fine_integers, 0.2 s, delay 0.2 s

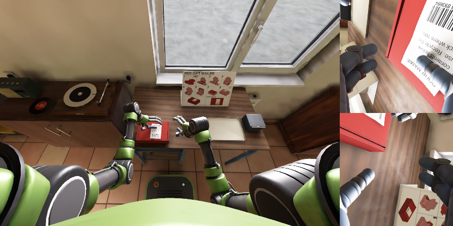R 475 -49 180, 63 49 -60, 56 24 79, 59, tips 0 -39 146, 12 38 147, -12 38 147. L 504 88 112, 0 -82 -58, -16 57 -80, 52, tips 0 36 146, 12 -33 147, -12 -33 146. Base. Head 0 58. Camera 101 -1 917, 53 0 -85, 0 -100 0
47500,-4926,17971,12919,21952,11884,5944,0,-3874,14563,1151,3778,14672,-1151,3782,14672,50439,8753,11196,2112,-27191,14029,5203,0,3617,14592,1152,-3282,14683,-1152,-3310,14631,0,0,0,-1,10107

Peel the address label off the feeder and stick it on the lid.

49503,-8534,19341,10440,22078,12148,5951,0,-3897,14565,1152,3772,14678,-1152,3773,14655,48128,8755,10349,2228,-27016,14005,7563,0,5921,14510,1151,-3239,14639,-1151,-3249,14650,-23,6,1,-6,10110
